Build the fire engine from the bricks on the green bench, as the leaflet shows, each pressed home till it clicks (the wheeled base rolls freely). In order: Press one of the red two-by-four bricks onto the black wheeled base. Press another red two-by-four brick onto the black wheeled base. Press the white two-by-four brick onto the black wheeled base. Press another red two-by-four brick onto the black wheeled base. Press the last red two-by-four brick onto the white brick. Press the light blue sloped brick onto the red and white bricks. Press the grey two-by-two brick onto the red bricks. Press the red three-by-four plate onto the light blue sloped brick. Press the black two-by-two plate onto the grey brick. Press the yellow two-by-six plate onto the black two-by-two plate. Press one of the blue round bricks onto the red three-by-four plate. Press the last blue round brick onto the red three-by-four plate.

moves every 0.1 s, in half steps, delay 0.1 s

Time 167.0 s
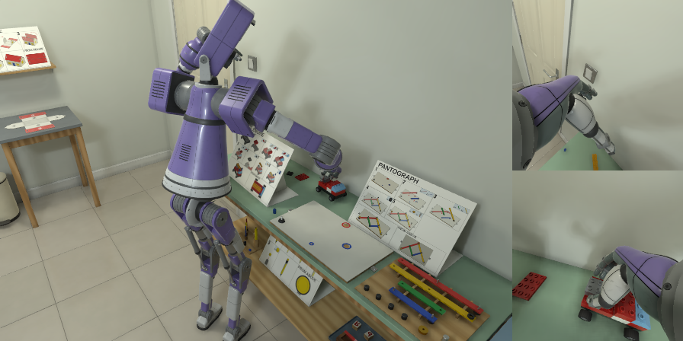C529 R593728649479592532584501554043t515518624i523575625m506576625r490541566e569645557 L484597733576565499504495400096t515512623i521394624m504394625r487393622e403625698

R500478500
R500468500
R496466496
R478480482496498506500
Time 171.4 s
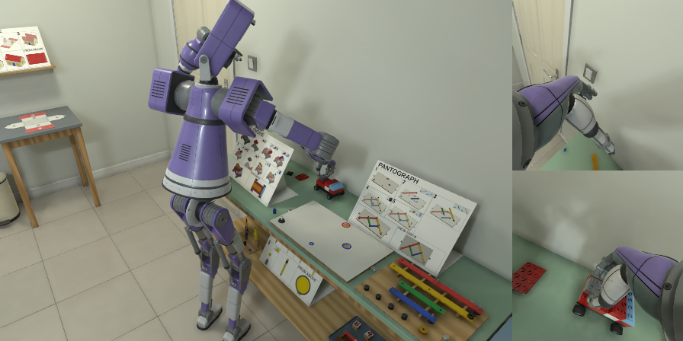C529 R589727652494599509585500553038t515520624i523573625m506573625r490541566e570646566 L484597733576565499504495400096t515512623i521394624m504394625r487393622e403625697

Rt500503500i500495500m500495500
Rt500503500i500495500m500495500
R500500498t500503500i500495500m500494500
Rt500503501i500495500m500494500
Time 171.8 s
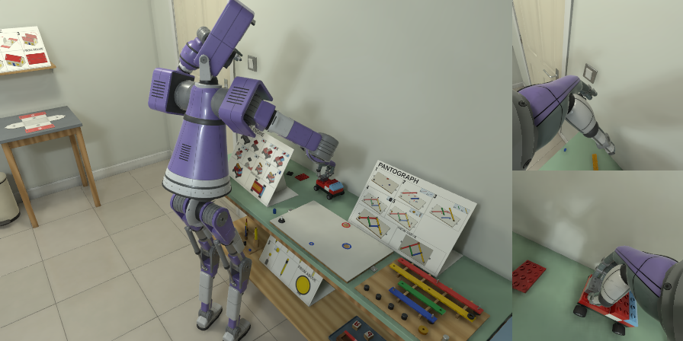C529 R589728652494599509585500553030t515523624i523568626m507568626r490541566e570647566 L484597733576565499504495400096t515512623i521394624m504394625r487393622e403625697

Rt501503500i500498500m500498499
Rt501513497i500494498m499494497r500500498
Rt502523493i499490497m499490495r500500497
Rt502525492i499488496m499488495
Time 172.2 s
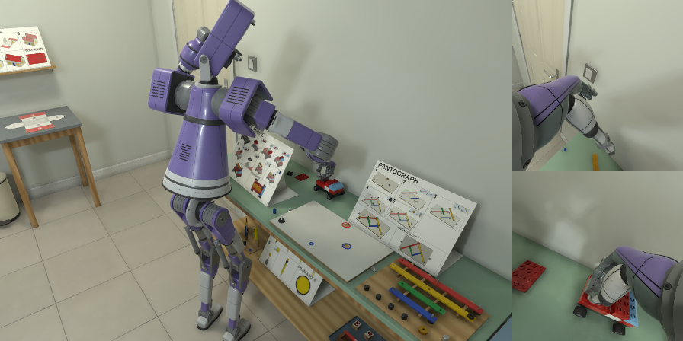C529 R589728652494599509585500553027t515525624i524566625m506567625r490541564e570647566 L484597733576565499504495400096t515512623i521394624m504394625r487393622e403625697

Rt503526492i498486496m500486495r500500497
Rr500500497
hold
Ri498487496r500500497
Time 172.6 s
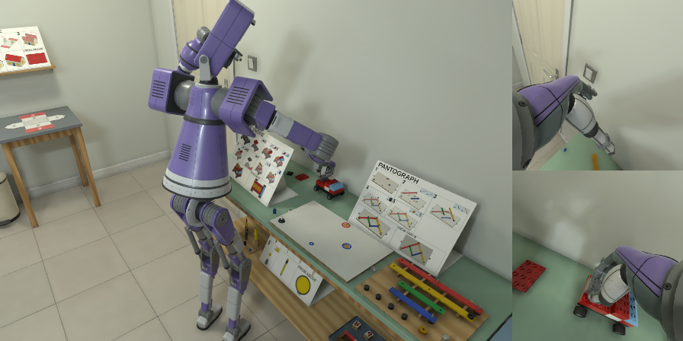C529 R589728652494599509585500553026t515525624i524565625m507566625r490541560e570647566 L484597733576565499504495400096t515512623i521394624m504394625r487393622e403625697

R500502500t504536485i498482493m498482492
R498508500t505543480i497478492m498478490r500501497
R498512498t506544479i497478491
R498518496m499478489
R498522496i497477491r500501499
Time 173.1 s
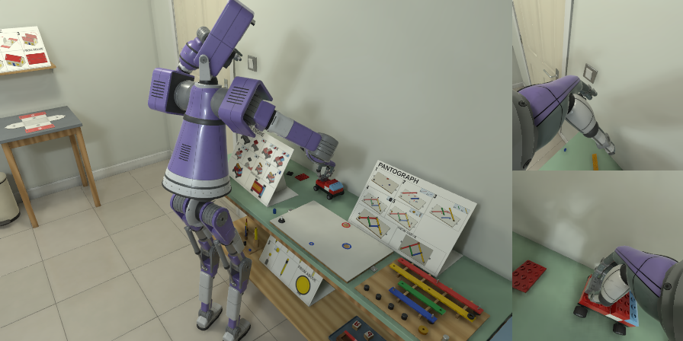C529 R589728652495599510585499553025t515526624i524565625m506566625r490542557e569647567 L483597733576565499504495400096t515512623i521394624m504394625r487393622e403625697

R496526494
R496528492
hold
hold
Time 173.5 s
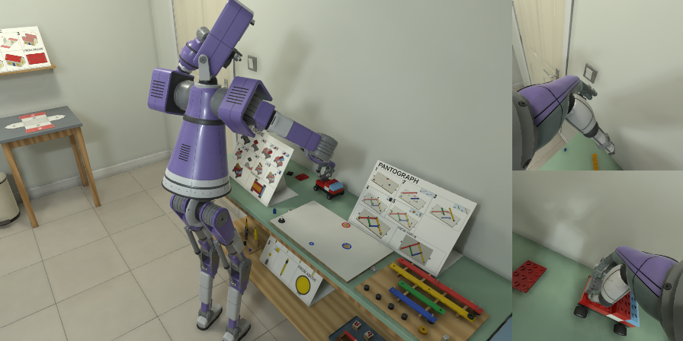C529 R589728652495599510585499553025t515525624i525565625m504565625r490542556e569647566 L483598733576565499504495400096t515512623i521394624m504394625r487393622e403625697

hold
hold
hold
R498512496t503526491i498487496m501487495
R500502500t500502500i500499500m500498500
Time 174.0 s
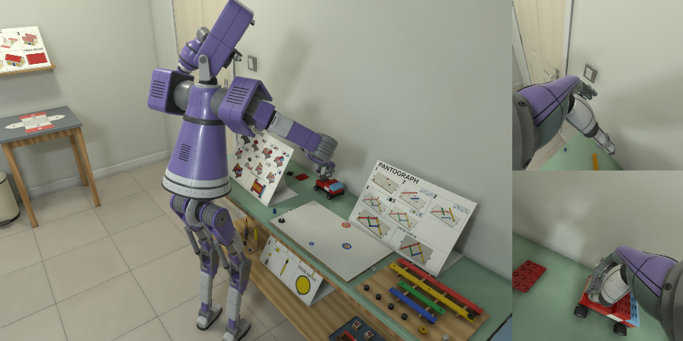C529 R589728652495599510585499553025t515526624i525565625m504566625r490542556e569647566 L483598733576565499504495400096t515512623i521394624m504394625r487393622e403625697

R500500502t500499500i500501500m499500500
Rt500499500i500502500m499501500
Rt500500499i500502500m500502500
Rt500499500i500502500m500503500
